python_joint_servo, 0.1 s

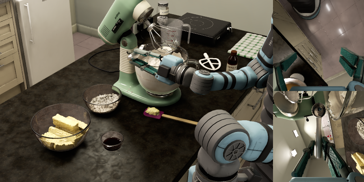R joints -7 19 110 -70 -61 5, 404 -476 234, 57 -82 9, 28 9 -96, 23. L joints 69 0 46 0 -115 0, 552 212 230, 0 0 -100, 0 100 0, 120. Torso joints 415. Camera 826 568 809, -31 -79 -53, -93 37 0
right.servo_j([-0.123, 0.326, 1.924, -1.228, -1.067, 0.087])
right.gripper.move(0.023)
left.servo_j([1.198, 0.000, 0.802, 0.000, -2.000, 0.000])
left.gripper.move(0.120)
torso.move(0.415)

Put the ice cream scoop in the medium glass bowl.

right.servo_j([-0.085, 0.392, 2.020, -0.946, -1.158, -0.193])
right.gripper.move(0.001)
